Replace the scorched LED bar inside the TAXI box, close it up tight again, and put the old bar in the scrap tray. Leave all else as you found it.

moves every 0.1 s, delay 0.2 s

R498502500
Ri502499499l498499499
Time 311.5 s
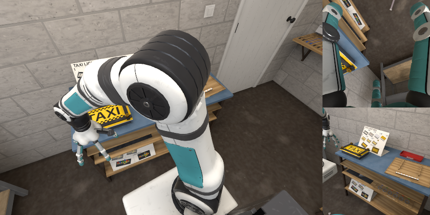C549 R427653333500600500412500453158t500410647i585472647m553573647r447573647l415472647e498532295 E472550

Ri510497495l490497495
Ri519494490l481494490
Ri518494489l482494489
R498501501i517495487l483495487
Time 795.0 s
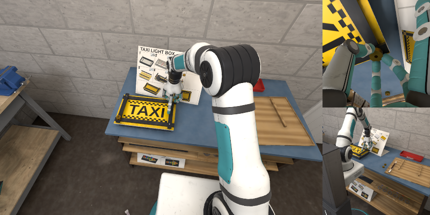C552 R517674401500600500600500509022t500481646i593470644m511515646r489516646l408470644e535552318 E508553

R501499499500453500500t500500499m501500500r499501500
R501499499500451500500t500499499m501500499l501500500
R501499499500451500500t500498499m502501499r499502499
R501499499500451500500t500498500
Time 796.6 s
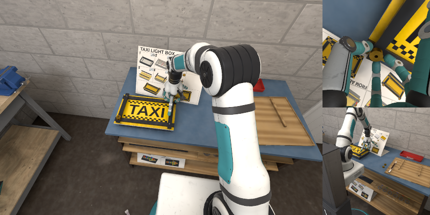C552 R517674401500600500413500549031t500477646i610464632m514519646r486519646l388464629e535552318 E508553

Ri504499497
Rt500501500i502499498m500499500r501499500
R500499499t500504500m498496500r503496500
R500499499500501500500t500504500
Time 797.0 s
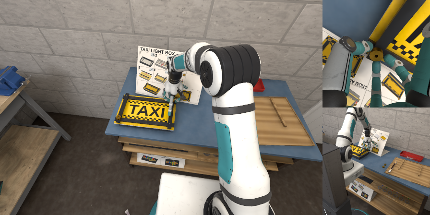C552 R517674401500600500413500549031t500477646i613463629m514519646r486519647l388464629e535552319 E508553

R500499499500502500500t500504500m497496500r503496500
R501499498500504500500t500501500m499500500r500499500
R501499498500510500500t500504497i499501501m498498498r502497497l500500501
R501500499500518500500t500508495i495502504m496495496r505493495l503501503
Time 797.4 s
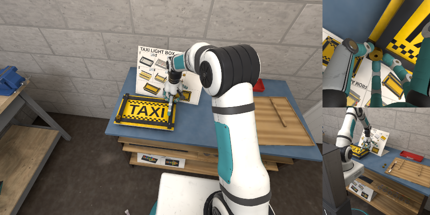C552 R516674401500600500415500552023t500480647i613463629m512516647r489516647l388464629e535553319 E508553

R501499499500533500500t500510494i493502506m495493495r506491494l506502505
R501498499500546500500t500510495i494502505m495493496l506502505
R501499499501553500500t500510495i494502505m494493496r505490495l506502505
R501498499501554500500t500512494i494502505m493492495r506489494l506502505
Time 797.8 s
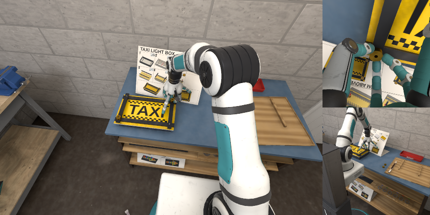C552 R516674401500600500446500584021t500481645i607465634m511514645r490516646l392465633e535553319 E508553

R501498498500554501500i494502504l506502504
R501499499500554501500i494502504l506502504
R501499499500554500500i495502503r507489493l507502504
R500498499500554500500i494502504m493491494l507502504
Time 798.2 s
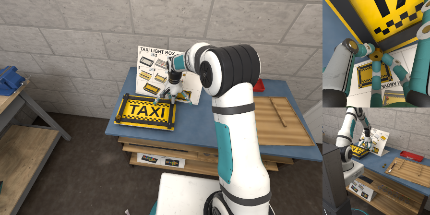C552 R517674401500600500523500597021t500482645i599468640m511515646r489515646l399468639e535553319 E508553

R500498499500555500500i494502503l507502504
R501499498500555500500l506502503
R501499498501554500500l505502503
R500498498501550500500i497501501
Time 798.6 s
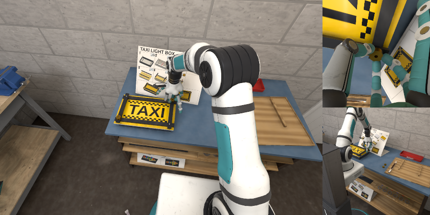C552 R516674401500600500586500550021t500482645i593470644m511514645r490515646l407470643e535553319 E508553

R500498499500532501500
R500498499500512501500
hold
hold
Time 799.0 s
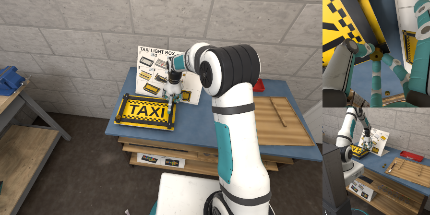C552 R516674400500600500600500504021t500482645i590471644m511515645r490515646l410471645e535553319 E508553

R501498499500498500500t500509496m494494496r504491496
R501498499500493500500t500503499m498498499r502497499
R500498499500476500500t500500499m501500500r500501500
R500498499500460500500t500499500m501500500
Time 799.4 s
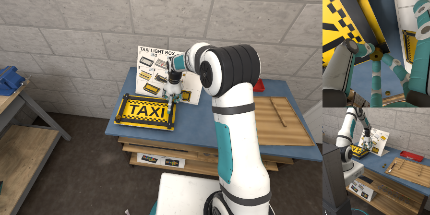C552 R516674401500600500600500508022t500481646i590471645m511515646r489516646l410471645e535553319 E508553

R501499499500452500500m501500499r500501499
R501499499500451500500t500499500m501500499
R501499499500451500500t500498499r500501499
R501499499500451500500m501501500
